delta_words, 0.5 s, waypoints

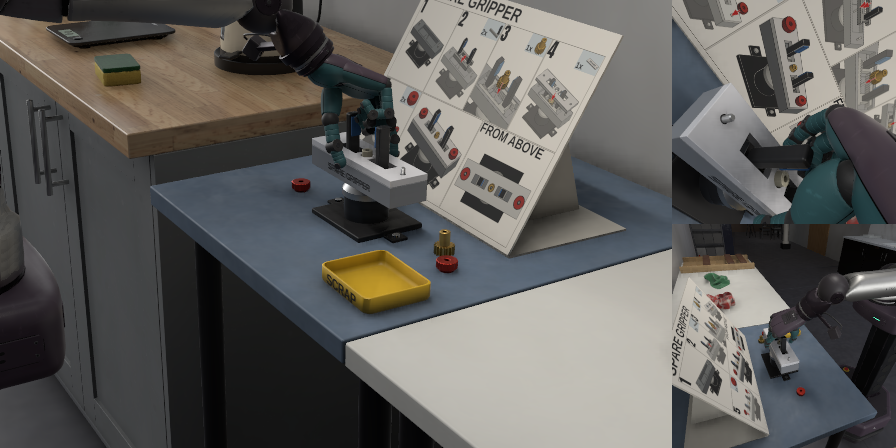R 44 482 1387, 21 91 -35, 85 0 52, 46, tips 15 5 125, 15 88 126, 6 44 75, -10 40 66, -22 39 59. Base. Camera 577, 0 39 92, 100 -1 0

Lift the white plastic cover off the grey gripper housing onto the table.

R right 0 close 10t500506500i499491500m500500499r500500500l500500500 B500500500
